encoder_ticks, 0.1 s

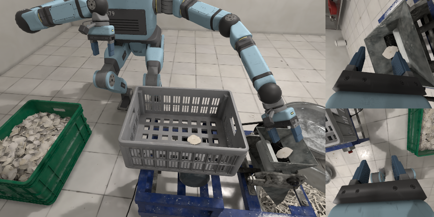R joints 89 9 -77 91 -105 101 79, 584 54 856, 26 0 -97, 0 -100 0, 56. L joints 85 50 -110 37 78 -29 -39, 802 788 668, 62 42 -67, -43 -53 -73, 68. Torso joints 15. Camera 1260 394 1195, -72 -10 -68, -13 99 -1
3066,2147,1175,3086,849,3196,2950,56,3010,2622,792,2474,2939,1717,1602,68,15

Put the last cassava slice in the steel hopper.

3066,2147,1175,3086,849,3196,2950,56,3010,2622,792,2474,2939,1717,1602,68,15
